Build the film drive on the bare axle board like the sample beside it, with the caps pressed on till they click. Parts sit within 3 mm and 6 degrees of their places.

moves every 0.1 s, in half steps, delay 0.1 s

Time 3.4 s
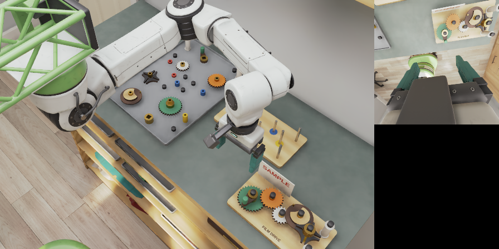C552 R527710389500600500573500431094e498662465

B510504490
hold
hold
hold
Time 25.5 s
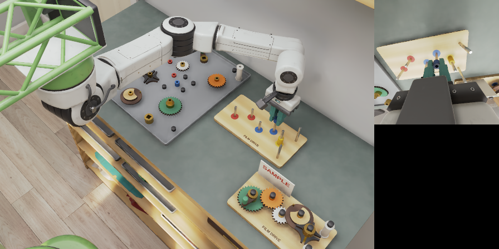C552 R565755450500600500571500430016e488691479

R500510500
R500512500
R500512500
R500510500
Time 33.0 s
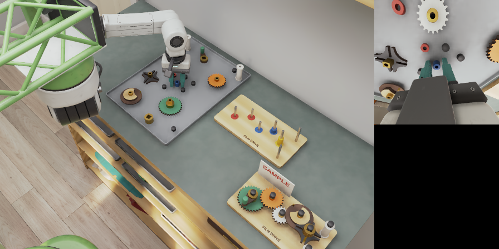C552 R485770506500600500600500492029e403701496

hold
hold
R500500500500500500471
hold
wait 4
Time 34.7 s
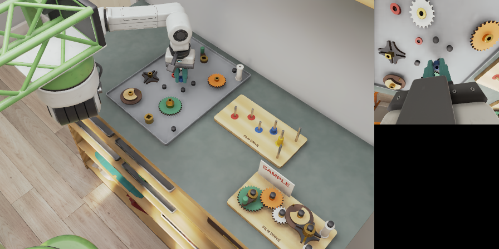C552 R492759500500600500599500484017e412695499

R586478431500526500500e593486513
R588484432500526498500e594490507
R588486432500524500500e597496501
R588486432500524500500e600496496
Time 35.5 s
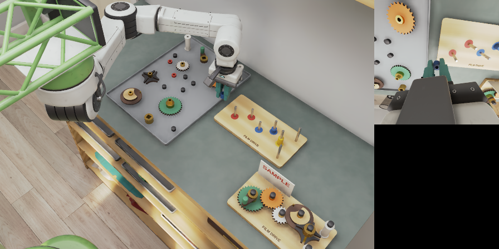C552 R529751472500600500587500450017e453691498

R588488432500526500500e600488465
R584494433500524498500e592494460
R579504438498522498500e587502456
R561516452498518500500e564508462
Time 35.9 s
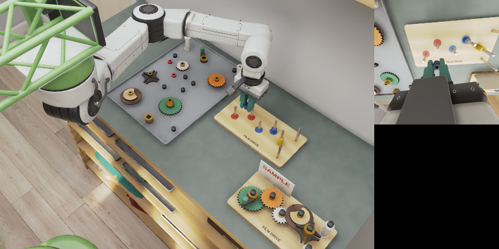C552 R547750458500600500576500435017e473690489

R536526471500512500500
R514522488
hold
R500502500
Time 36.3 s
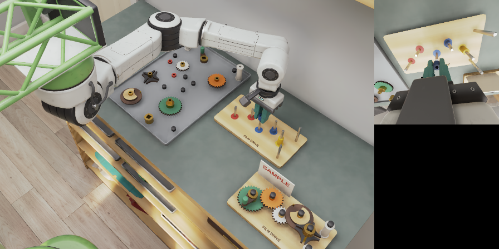C552 R554754452499600500571500430017e479692486

hold
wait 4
R500500500
R498506500
R498510500
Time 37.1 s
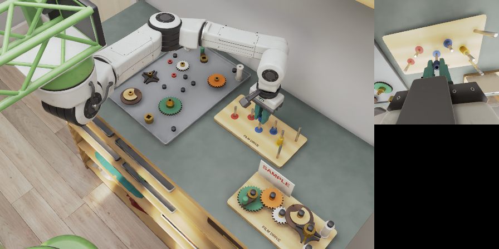C552 R554754452500600500571500430017e479692486

R498512500
R500512500
R500512500
R500510500
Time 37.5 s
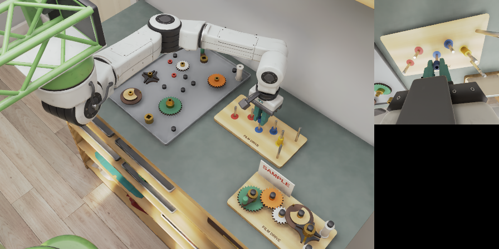C552 R553757452500600500571500430017e478694486

R500510500
R498512500
R498512500
R498512500
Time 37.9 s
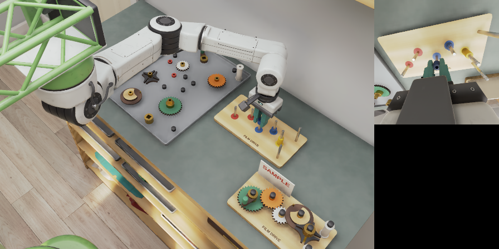C552 R554759452500600500571500430017e478695485

R498512500500500500500
R498512500
R498512500
R498512500
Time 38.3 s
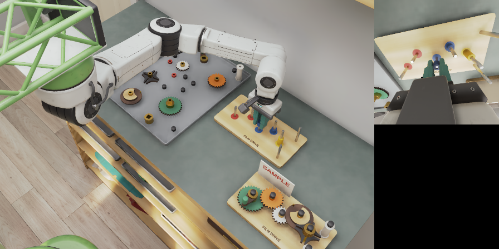C552 R554762453500600500571500430017e478697485

R498512500
R498512500
R498512500
R498512500
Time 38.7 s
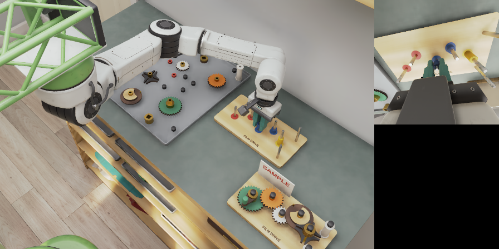C552 R554764453500600500571500430016e478698485

R498512500
R498512500e500500500
R498512500
R498512500
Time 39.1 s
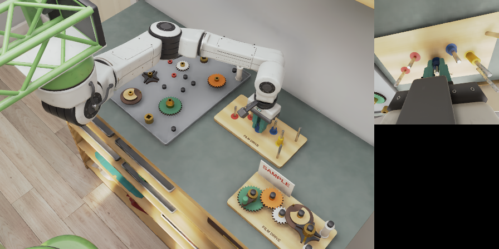C552 R554767453500600500571500430016e478699484

hold
R498504500
hold
hold
R500500500
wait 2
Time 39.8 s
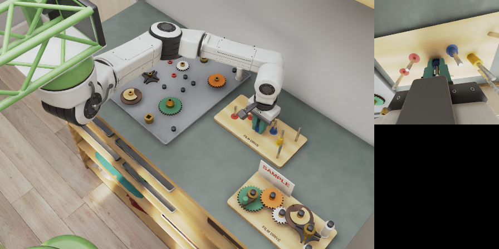C552 R554768453500600500571500430016e478699484

hold
R500500500500500500513
hold
hold
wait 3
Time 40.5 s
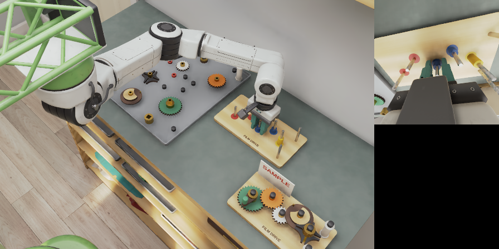C552 R554768453500600500571500430029e478699484

R500496500
R498484500
R498468500
R500442500
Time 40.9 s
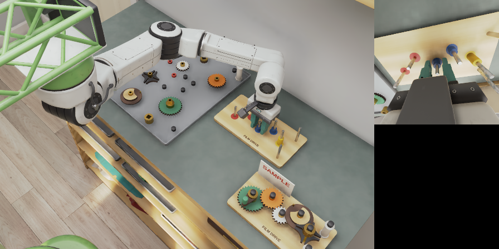C552 R553765453500600500571500430029e478698485

R495422503
R481422518e483454522
R461440533
R440464554
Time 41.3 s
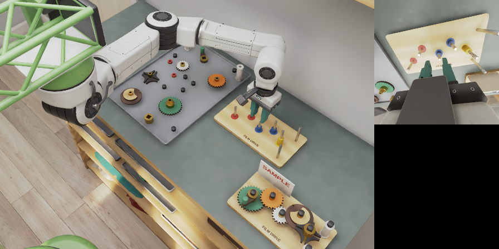C552 R548750457500600500571500430029e474690489

R426484566
R421500572e412500538
R421508572e408500534
R419512572e407502527
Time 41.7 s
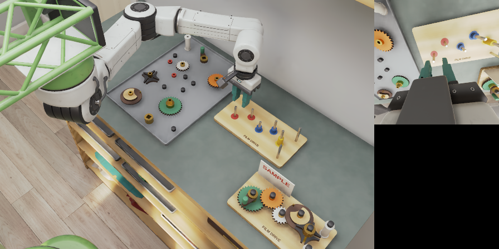C552 R534750470500600500571500430029e456690497

R419514572e408506522
R419514572e405506517
R421514572e408506511
R421512572e412504506
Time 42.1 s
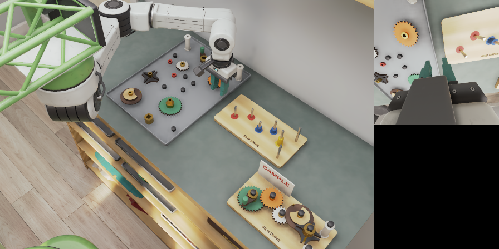C552 R517752485500600500571500430029e436691501

R421514572e413502502
R419514572e413502498
R419514572e418500495
R419514572e422500491
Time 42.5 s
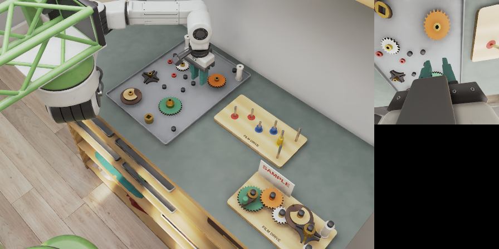C552 R500756500500600500571500430029e418692500

R422514570e427502488
R426514568e435500487
R433514559
R454516542
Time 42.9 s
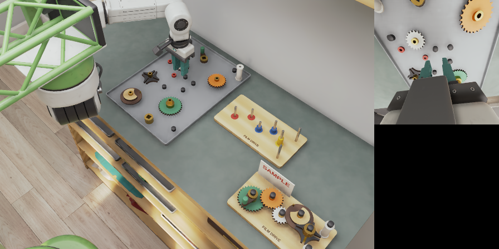C552 R485759514500600500571500430029e404692498

R475516523
R490510511
R495502503
hold
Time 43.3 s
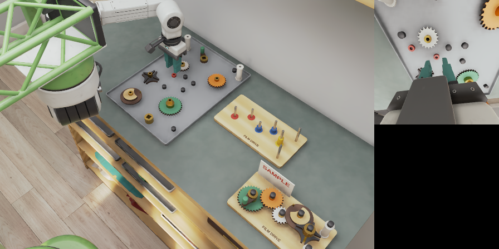C552 R481761517500600500571500430029e402693497

R500500498
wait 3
R500508500
R500518500
R500532500
